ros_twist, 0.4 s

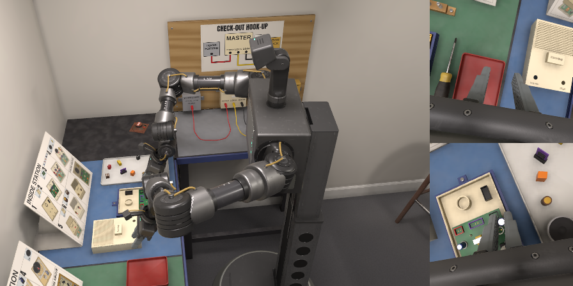R 565 -110 88, 52 -3 -85, -6 -100 0, 11. L 546 283 154, 47 6 -88, 13 -99 0, 36. Base. Camera 276 1252 1382, -1 -78 -63, -100 1 0

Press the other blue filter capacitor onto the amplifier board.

right_twist: {linear: {x: -0.025, y: 0.025, z: -0.078}, angular: {x: 0.00, y: -0.01, z: 0.06}}
right_gripper: {position: 0.000}
left_twist: {linear: {x: 0.000, y: 0.000, z: 0.000}, angular: {x: 0.00, y: 0.00, z: 0.00}}
left_gripper: {position: 0.036}
cmd_vel: {linear: {x: 0.000, y: 0.000}, angular: {z: 0.000}}
